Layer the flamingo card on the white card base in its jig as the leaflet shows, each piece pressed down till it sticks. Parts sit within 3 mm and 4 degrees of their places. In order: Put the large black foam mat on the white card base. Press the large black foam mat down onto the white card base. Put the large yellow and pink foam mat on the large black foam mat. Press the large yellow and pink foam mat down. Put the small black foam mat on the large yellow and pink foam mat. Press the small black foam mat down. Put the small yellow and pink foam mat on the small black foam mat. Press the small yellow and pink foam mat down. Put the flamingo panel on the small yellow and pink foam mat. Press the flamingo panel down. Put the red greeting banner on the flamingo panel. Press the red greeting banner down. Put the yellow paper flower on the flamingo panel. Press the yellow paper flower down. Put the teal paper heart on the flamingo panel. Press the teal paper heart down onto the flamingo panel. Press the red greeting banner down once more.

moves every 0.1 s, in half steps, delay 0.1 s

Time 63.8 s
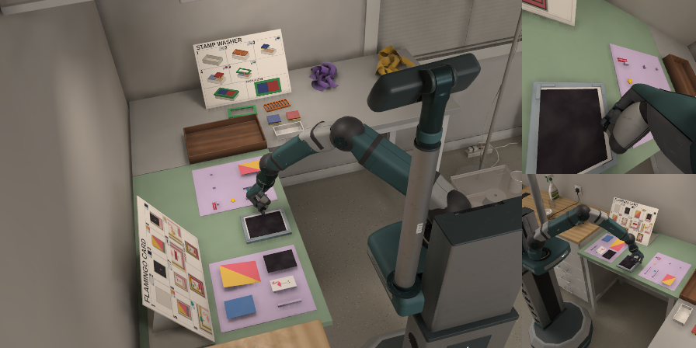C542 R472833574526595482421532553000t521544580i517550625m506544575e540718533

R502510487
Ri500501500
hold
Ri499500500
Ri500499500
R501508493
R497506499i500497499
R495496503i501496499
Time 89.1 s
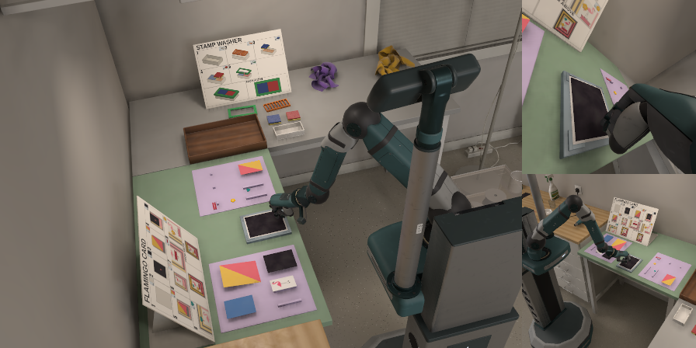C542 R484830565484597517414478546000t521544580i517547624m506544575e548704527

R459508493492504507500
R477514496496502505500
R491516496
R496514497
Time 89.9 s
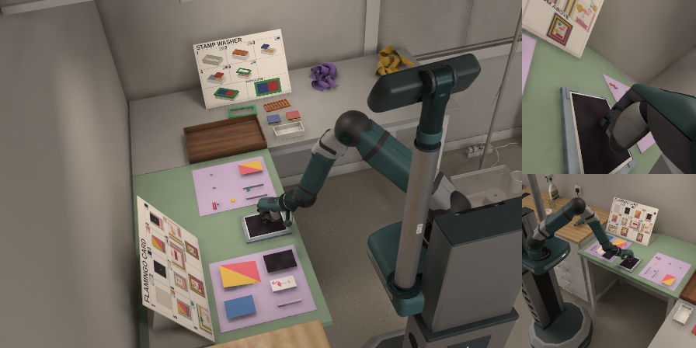C542 R474833563480597512416477549000t521544580i517546624m506544575e543709527

Ri500502501
hold
Ri500503501
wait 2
R500490500i499502501
R496472502496502502500
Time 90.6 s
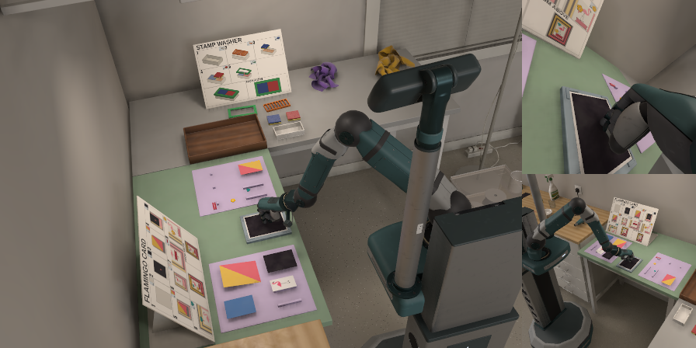C542 R474833563480597511416477549000t521544580i518548625m506544575e543709527

R482466508487516514500
R467472516475528525500i500499500
R458484519467534532500
R453494519465536535500
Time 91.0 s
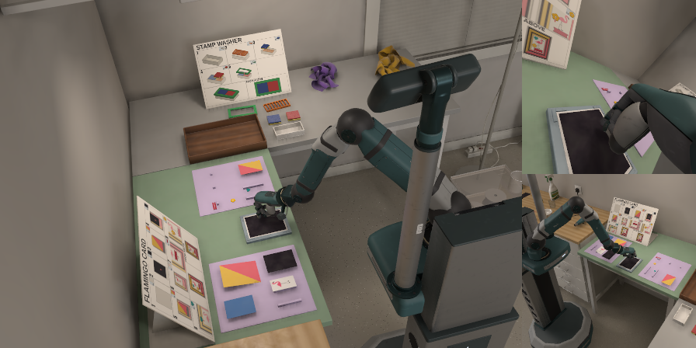C542 R468827565469595503427475563000t521544580i517548624m506544575e544707526

R453498519464536538500
R454500521462534539500
R454500521461534537500
R455500518461530537500
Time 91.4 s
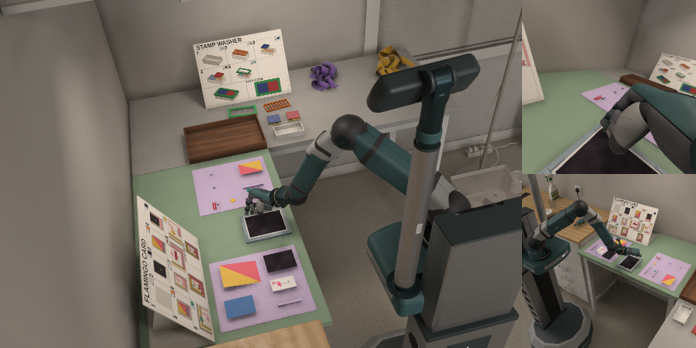C542 R457826568444582489453479586000t521544580i517548624m506544575e541713528

R455500518462528539500
R457500517463526536500
R467502514470520528500
R478502510479514520500
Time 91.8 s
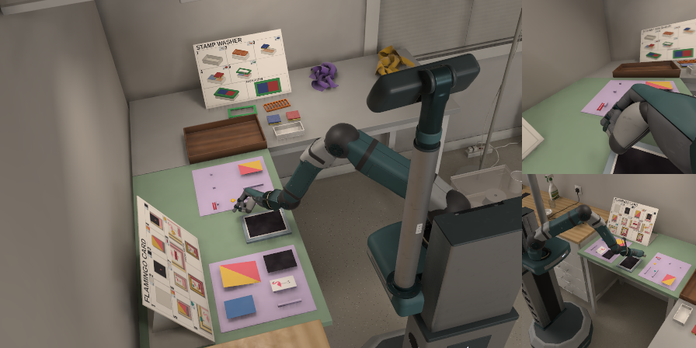C542 R447825571422561483475495597000t521544580i517548624m506544575e537721530

R492500507491506512500
hold
R501498502
R500500500500500500500
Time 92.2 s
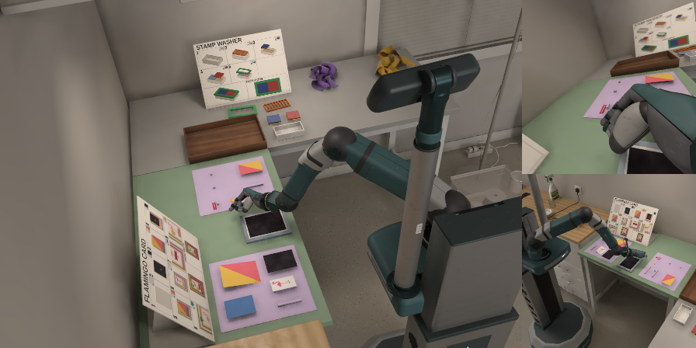C542 R445825572417554483479500598000t521544580i517548624m506544575e535725531

Ri500501500
Rt500501508i499509503
Rt498492529i497528505
Rt496468542i498546502
Rt495449535i499545498
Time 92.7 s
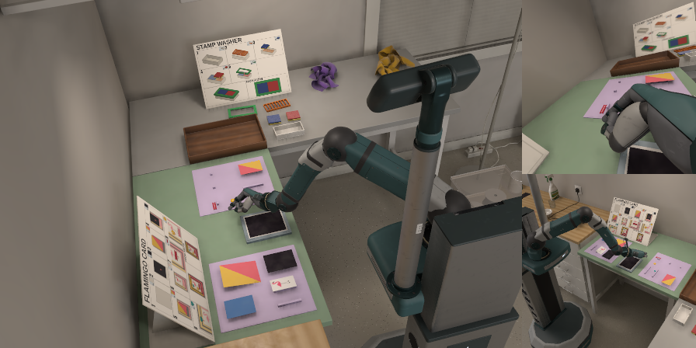C542 R444825572417554483479500598000t520542598i515565628m506544575e535725531

Rt496454517i500533495
Rt498470501
Rt499487498
hold
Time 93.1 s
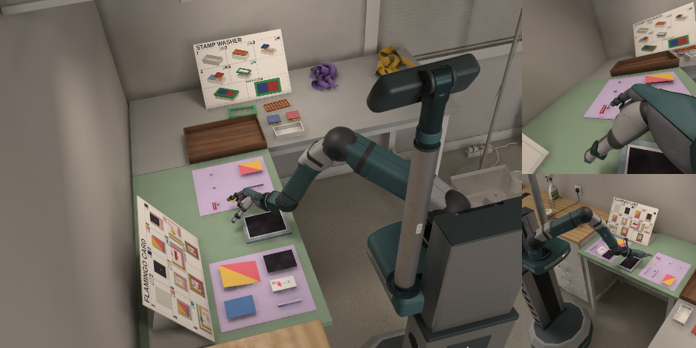C542 R444825572417554483479500598067t515492624i515605624m506544575e535725531

Rt500501500
Rt500502501i500497501
hold
hold
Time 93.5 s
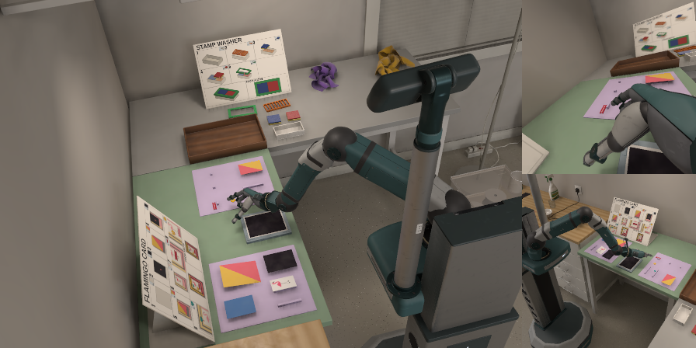C542 R444825572417554483479500598069t515490624i515604624m506544575e535725531

hold
hold
B497500500
B488500500
B475500500
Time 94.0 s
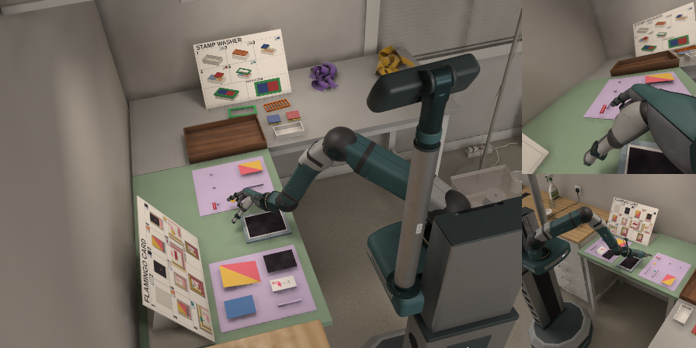C542 R445825572417554483479500598067t515491624i515603625m506544575e535725530

B462500501
B451500501
B443500501
B438500500
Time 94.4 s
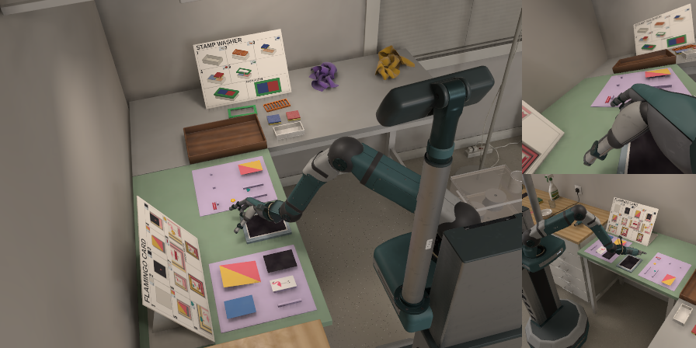C542 R448825557417554482479500598067t515491624i515603625m506544575e539725516

B435500500
B436500500
B440500501
B447500501
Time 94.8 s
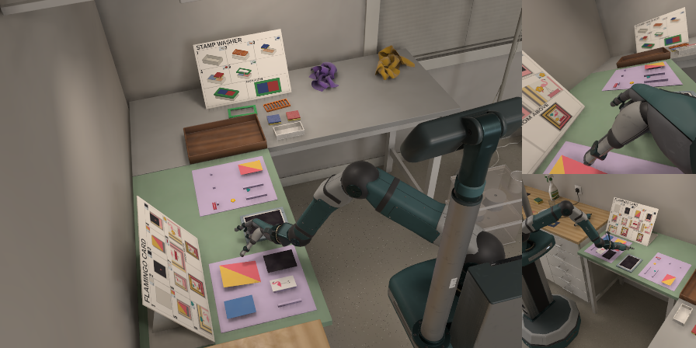C542 R454825531417554483479500598067t515491624i515603625m506544575e545725490

B455500500
B467500500
B480500500
hold
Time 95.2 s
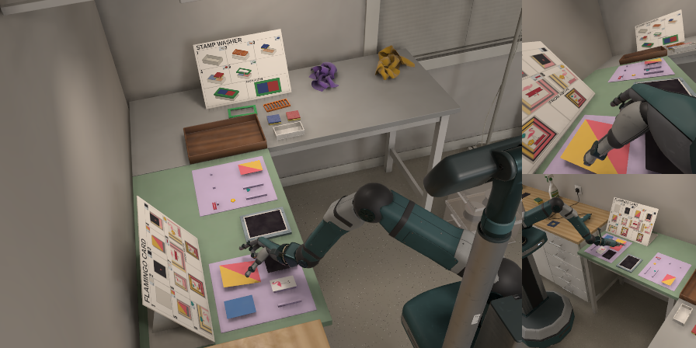C542 R458825512417554483479500598067t515491624i515603625m506544575e549725471

hold
hold
hold
hold
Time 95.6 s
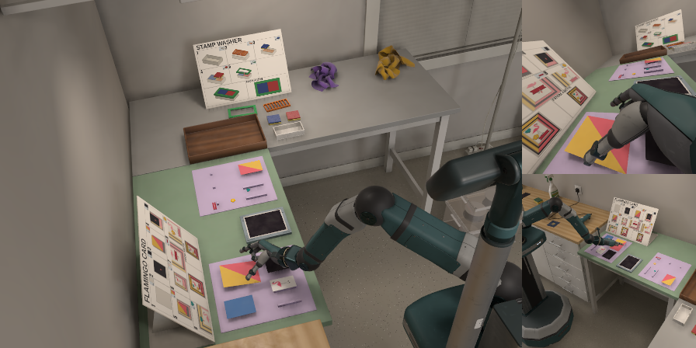C542 R458825510417554482479500598067t515491624i515603625m506544575e549725469

hold
R492516498
R485532494501498502500
R487538493
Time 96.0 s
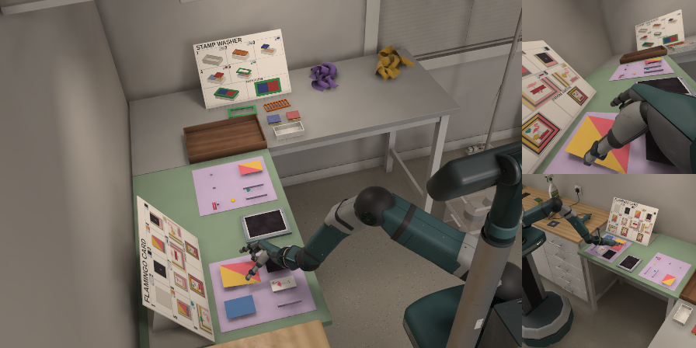C542 R458826510417554482479500598067t515491624i515603625m506544575e549726469

R492532498
R497522499
R499516498500500500500
hold
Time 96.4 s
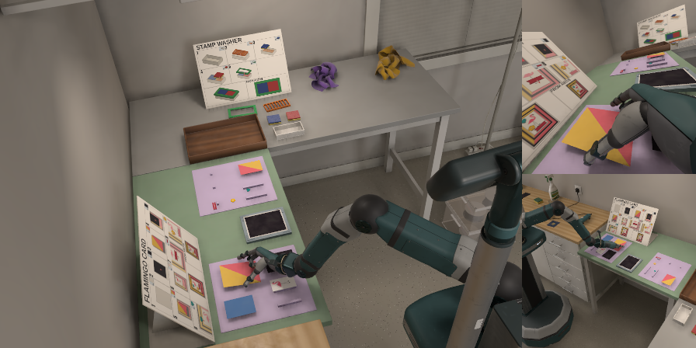C542 R456833509417553482478500598067t515491624i515603625m506544575e546732469

hold
R501500502
hold
Rt500506500i500493501
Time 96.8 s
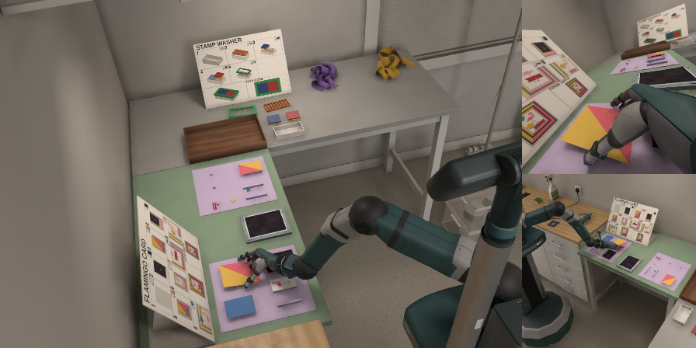C542 R456834509417553482478500598067t515491624i515603625m506544575e546733470

Rt500512501i500486501
Rt500512500i500487500
Rt499503500i500498500
Rt499500501i500501501m500500499
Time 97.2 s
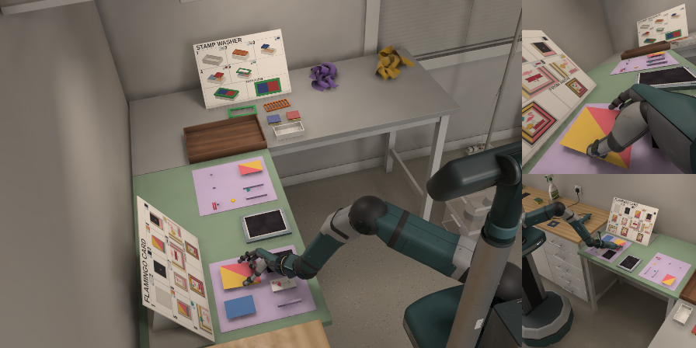C542 R456834509417553482478500598052t516500625i515591625m506544575e546733470

Rt500505502i501496502m500500497
Rt501514500i501486500
Rm500500497
Rm500500497
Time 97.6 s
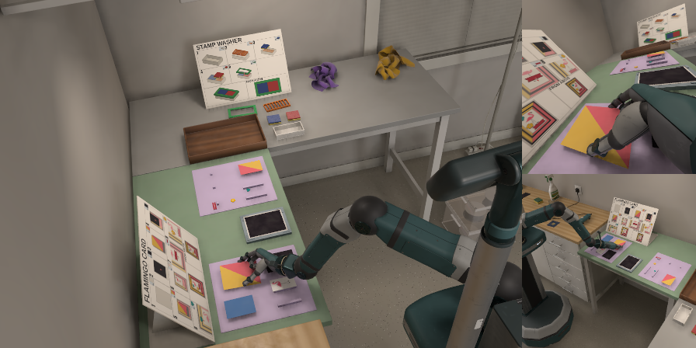C542 R456834509417553482478500598051t516501625i515590626m506544572e546733470

R500496500t499513500m500500497
R500490500m500500497
R502484499m500500497
R504478498
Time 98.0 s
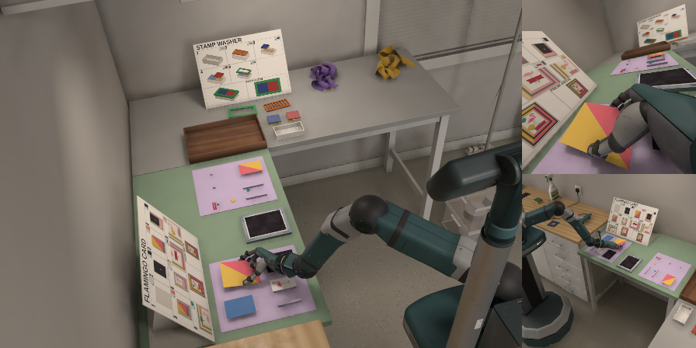C542 R456833509417553482478500598049t515502625i515588625m506544568e546732469

R517474493t501515500i501489500m500500497
R535474485501500497500
R563480474502500495500m500500497
R585486465502500495500
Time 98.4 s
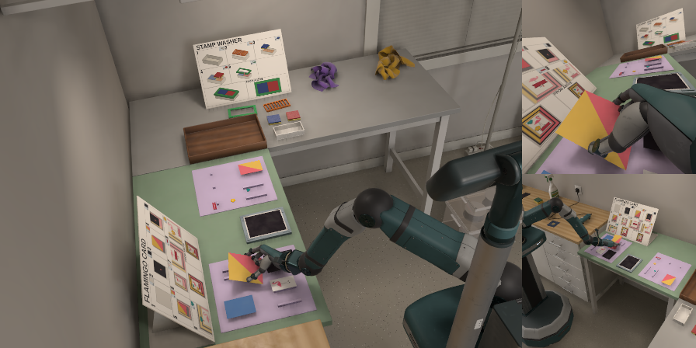C542 R461828507418554482478500598045t516504625i516585625m506544565e548726469

R596492459502500495500t500513499i500489499m500501498
R596496459502500495500t499497500i499504500m500500510
R585498463502500495500
R548498476500500496500
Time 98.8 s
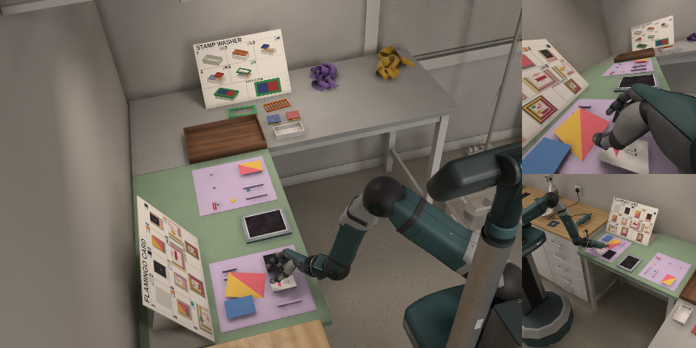C542 R481826499420558483478499598029t515516625i516577625m506543568e553715467

R515500490
Rm500500501
hold
hold
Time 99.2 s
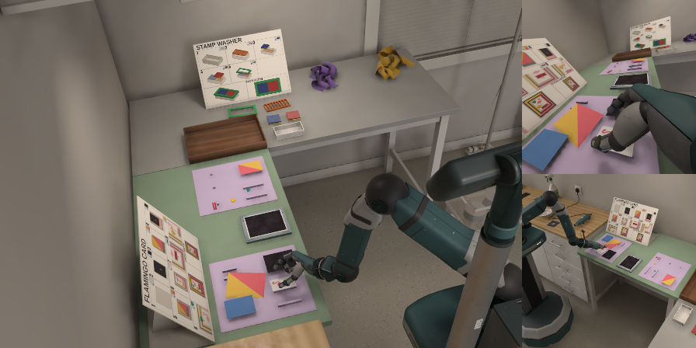C542 R485826497421559483478500598036t515512625i515582625m506544574e555713467

R498498496504496495500
R494498494510492492500
R488496491514488488500
R484494488518484483500
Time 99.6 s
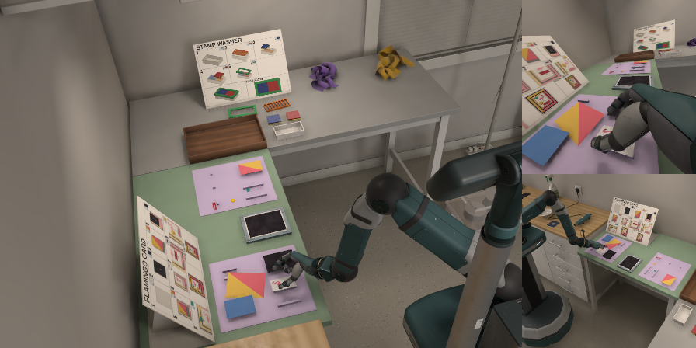C542 R485826496424563482474496597036t515512625i515582625m506544574e555712466

R483494486522480481500
R482496485522478481500
R481496483522478481500
R481494483522478481500
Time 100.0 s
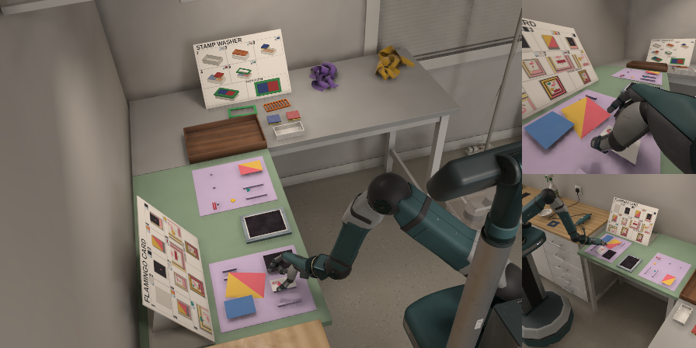C542 R481826493436575483460486590036t515512625i515582625m506544574e555710464

R481494483523478483500
R481496483523478483500
R481496483522476481500
R481496483522476481500
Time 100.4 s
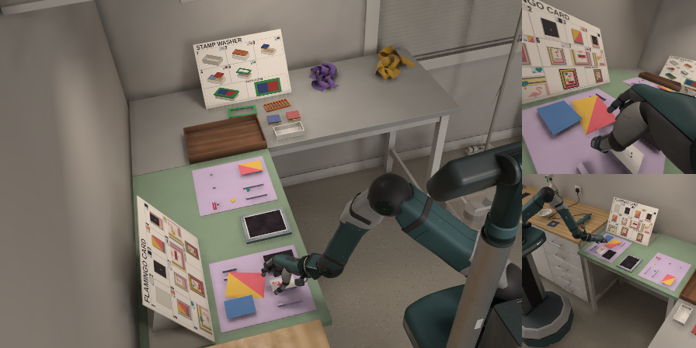C542 R478825490449585486443479579036t515512625i515582625m506544574e555708461

R481494483523476483500
R483496482521476484500
R483496482521476484500
R481496483521476484500
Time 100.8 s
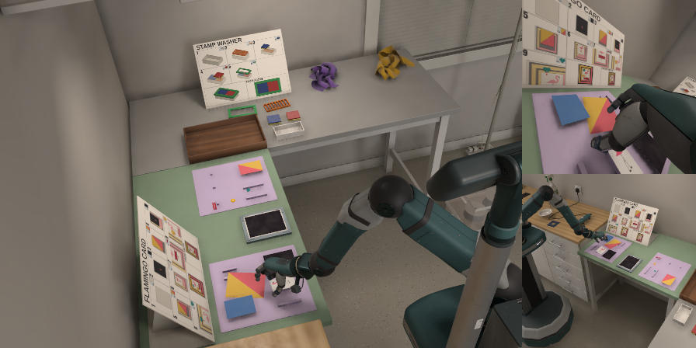C542 R475825487463593493427475564036t515512625i515582625m506544574e555706458

R483496482521474484500
R483496482522474486500
R484498484518478488500
R486498487515480490500
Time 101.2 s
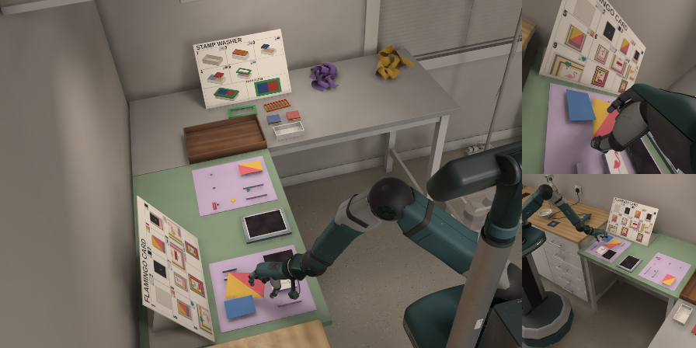C542 R471824484474596503414476545036t515512625i515582625m506544574e554706456

R490498490511484492500
R492498490508490493500
R497498495504494498500
hold
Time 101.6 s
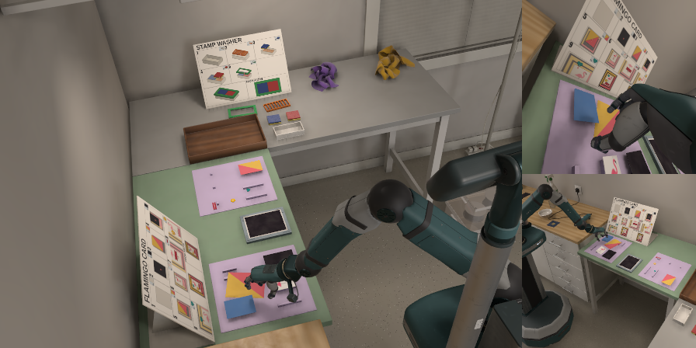C542 R469824482479597508409478535036t515512625i515582625m506544574e554706454

R500500500500500500500
R500500500
hold
Rt516507500i500511499m500500506
Rt542528494i503529494m499510532
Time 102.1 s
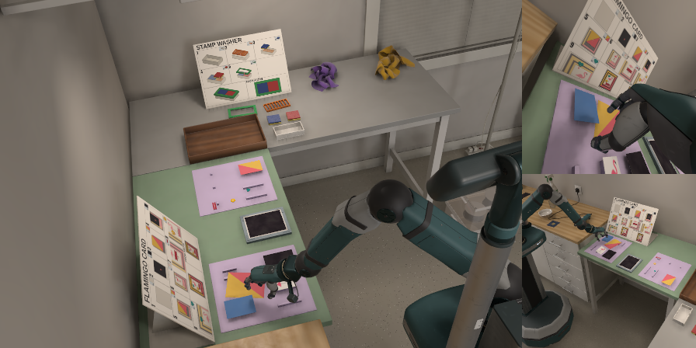C542 R470824482479597508409478535036t515512625i515582625m506543574e554706454

Rt554552478i506547483m497553551
Rt539569461i508544479m498598530
Rt498571453i509532479m500599496
Rt485548467
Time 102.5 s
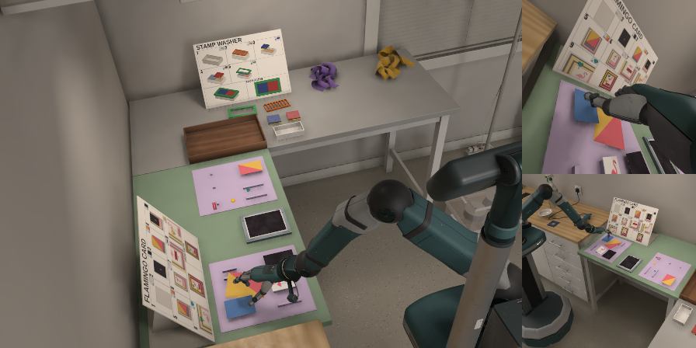C542 R470824482479597508409478535038t575569599i522631608m503613626e554706454

Rt488520485i503505496m501513491
Rt497501500i497490510m500493505
Rt498485510i491460525m499455520
Rt489472513i491429527m500414501
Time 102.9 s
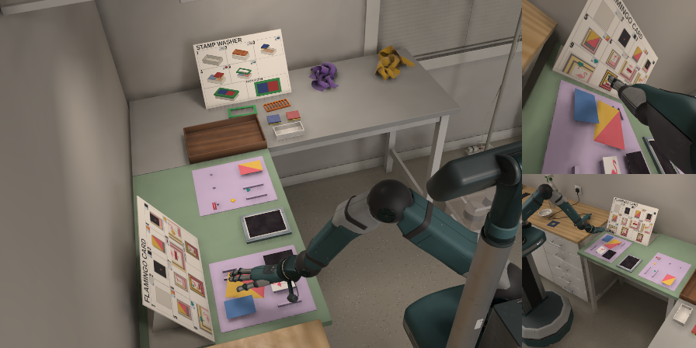C542 R470824482479597508409478535023t559600578i524635606m505642612e554706454

Rt477460507i495422514m502409465
Rt468455497i499447502m502442452
Ri500476497m502480463
Rt486482494i501491498
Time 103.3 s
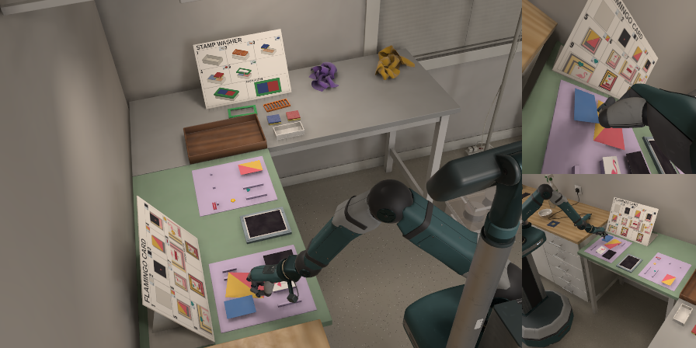C542 R470824482479597508409478535000t533557586i517554626m506546583e554706454

Rt494494497m500498495
R500502500t498498498i501496499
R502512499t498498499
R503524501t498499498
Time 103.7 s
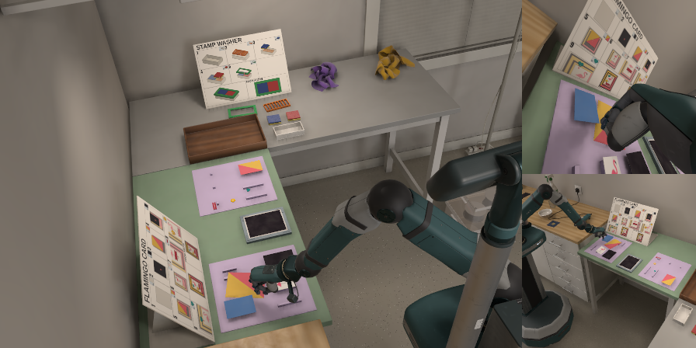C542 R470824482479597508409477535000t523545582i517549625m506543575e554706454

R503536501
R503540501t499500499
R502536499
R500524500
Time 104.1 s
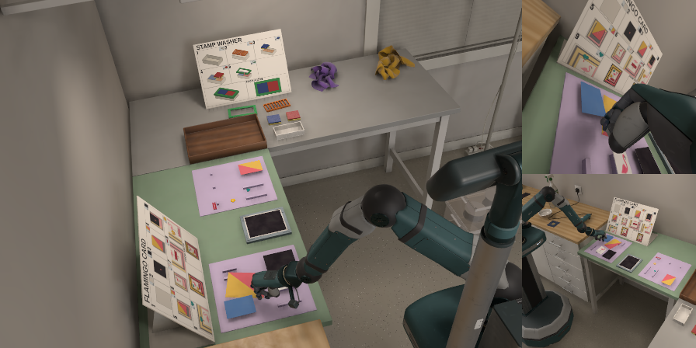C542 R470832482479597508409478535000t521544580i518548625m506543575e551710455

R500516500
R501510502
R502506508500502500500
R501502515
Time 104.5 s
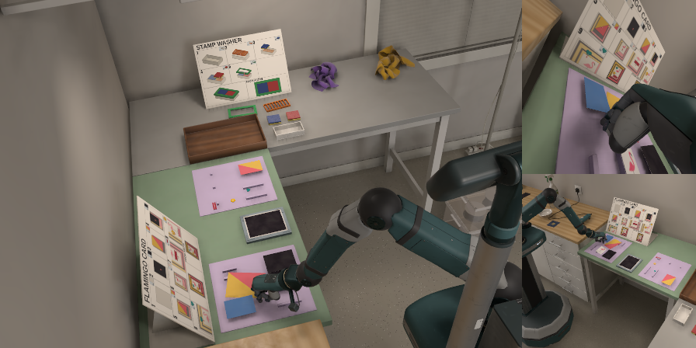C542 R470835482479597508409478535000t521544580i518548625m506543575e549713456

R505500518500504500500
R511500519500504500500
R512498518500504500500
R513498520500504500500
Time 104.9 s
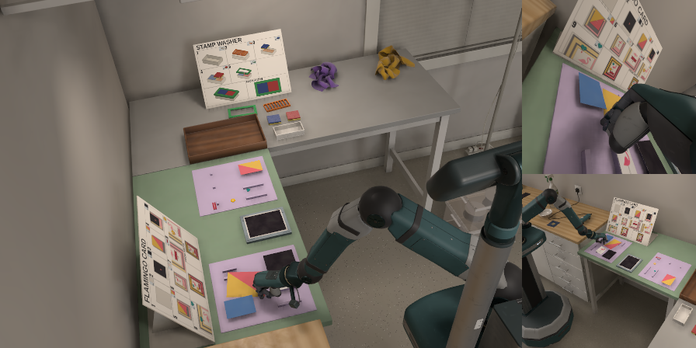C542 R471835486479597508410478537000t521544580i518548625m506543575e550714457

R512500521500504500500
R512500521500504500500
R510500522500504500500
R509500520500504500500i499500500
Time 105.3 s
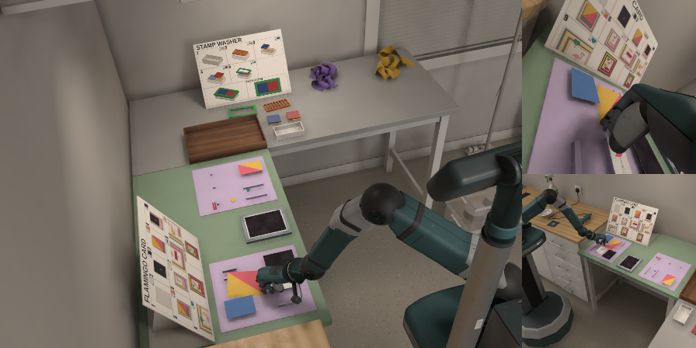C542 R474835490479597509411478540000t521544580i518548625m506543575e551713459

R503494510
R500484500
R500472496
R499462498
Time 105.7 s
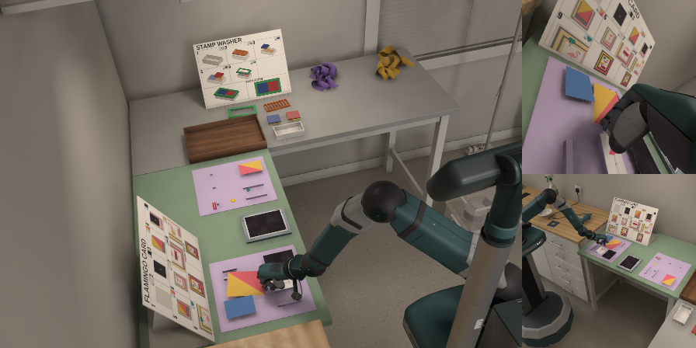C542 R474833491480597509412478541000t521544580i517548625m506543575e552712460

R500452500
R500450500
R500466500
R500488500
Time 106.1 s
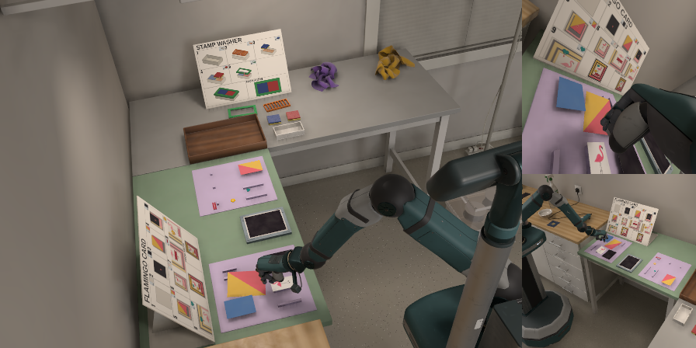C542 R474823491479597509412477541000t521544580i517548625m506543575e556706458

R500498500
hold
hold
Rt500500507i499509502
Rt498492529i498525504
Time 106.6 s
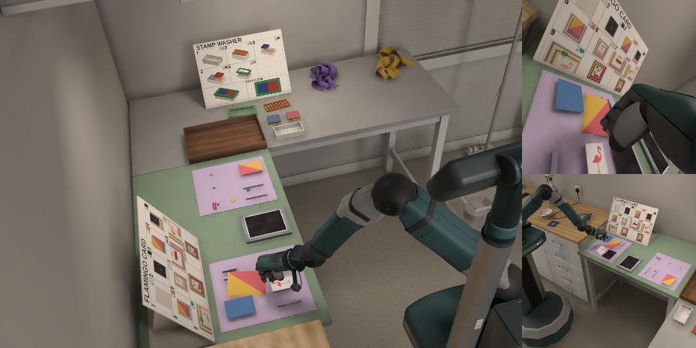C542 R474823491479597509412478541000t521544580i517548625m506543575e556705458

Rt496468543i498544502
Rt495449535i499546499
Rt496454517i500539495
Rt498471501
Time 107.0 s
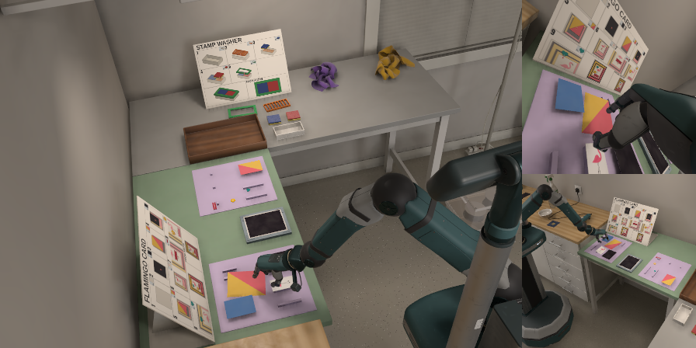C542 R474823491479597509412478541042t517509625i515588628m506543575e556705458

Rt499487498
hold
hold
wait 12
R497500511497504504500t500503501i499500500
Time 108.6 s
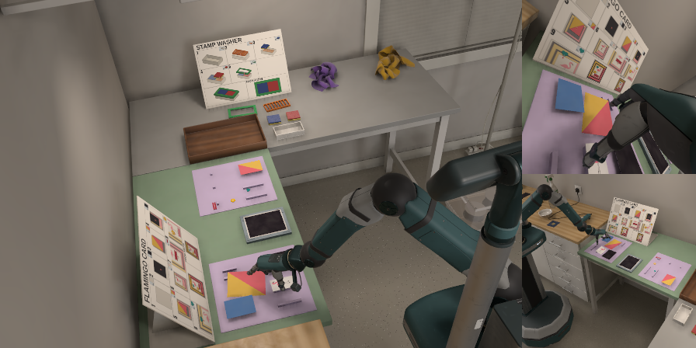C542 R474823491479597509412478541070t515488623i515602625m506543575e556705458

R493500524494510506500
R487502539490518510500i500501500
R483502553485522515500
R483502560485526518500
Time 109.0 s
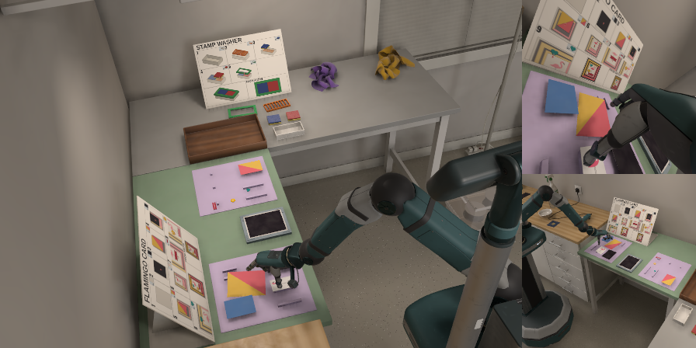C542 R472823496476597506416476548067t515491624i515602625m506543575e556706460

R482502562484526520500
R483504564484526520500
R482504567484526520500
R482502567482526521500
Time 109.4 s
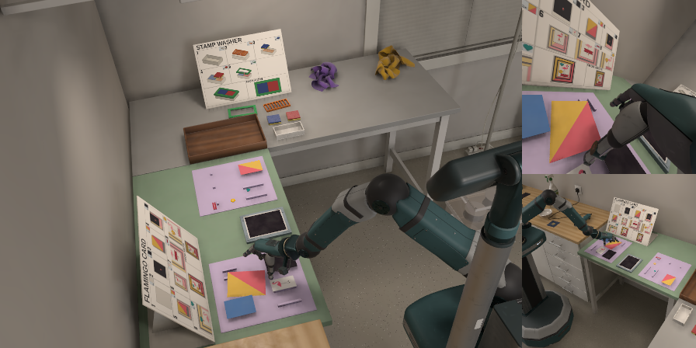C542 R468824508464593501430472566067t515491624i515602625m506543575e555712466

R482502567483526523500
R483504569483524523500
R480504568483524523500
R481504570483524523500
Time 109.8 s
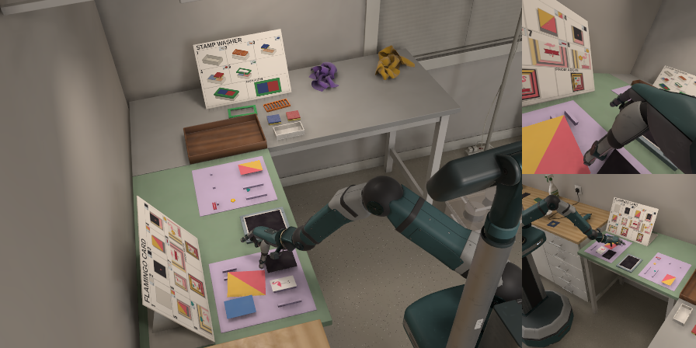C542 R463824522449586497449473581067t515491624i515602625m506543575e553720472

R483504569484522525500
R483504569484522525500
R481506570484522525500
R481506570482522526500
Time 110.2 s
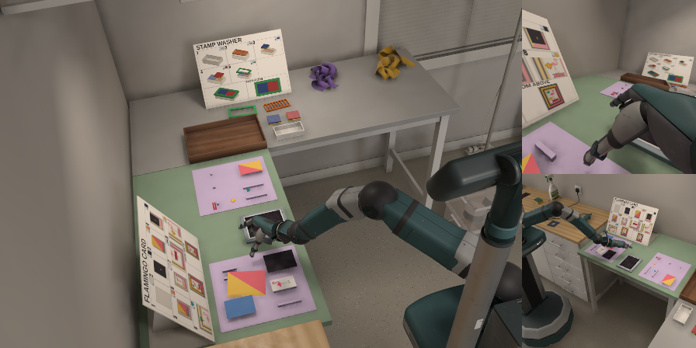C542 R458824536435576496468477592067t515491624i515602625m506543575e553729477

R481506570482520526500
R484504561486518524500
R486504553487514523500
R489502542491512516500
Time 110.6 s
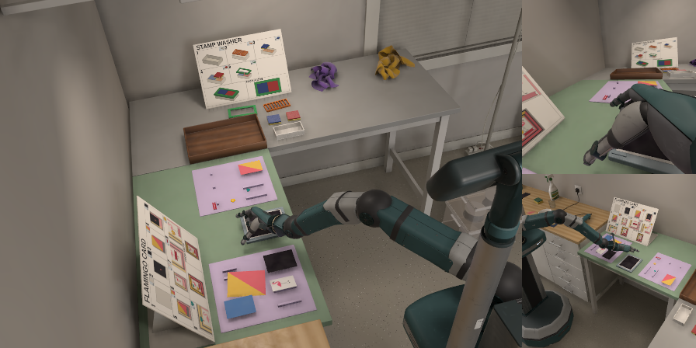C542 R453825550422562498485485598067t515491624i515602625m506543575e552742482

R494502531494508510500
R500500516497504506500
R501500506
hold
